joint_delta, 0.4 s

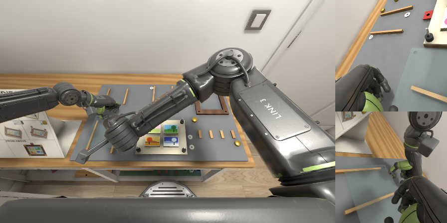R joints 93 -10 -108 109 41 -70 96, 322 200 101, 8 6 -99, 78 62 10, 14, tips 17 26 106, 17 67 108, 6 44 75, -10 41 66, -21 39 60. L joints 91 67 -115 106 84 -37 0, 456 279 46, -8 6 -99, -76 64 11, 14, tips 17 -26 106, 17 -68 107, 6 -43 74, -10 -40 66, -21 -39 60. Torso joints 433. Base. Head 0 54. Camera 96 3 572, 59 0 -81, 0 -100 0

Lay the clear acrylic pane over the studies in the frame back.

R312413536362377452394501t500500500i500500500m500500500r500500500l500500499 L520497479502505505502499t500500500i499500500m500500499r500500500l501500499 T498 B500500500 E501500
